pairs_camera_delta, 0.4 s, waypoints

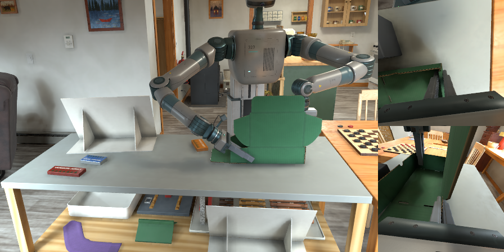R 262 137 1297, 85 53 8, -12 33 -94, 3. L 490 83 1380, 3 95 32, 99 1 -13, 14. Base. Camera 1401, -4 -95 -32

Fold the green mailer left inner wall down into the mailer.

R: position x=+0 y=+1 z=+0 rotation rx=-0.1 ry=-0.4 rz=+1.0 grip=-3 | L: position x=+0 y=+3 z=+1 rotation rx=+0.1 ry=+0.0 rz=-0.4 grip=-8 | base forward=+0 left=+0 turn_left=+0.0
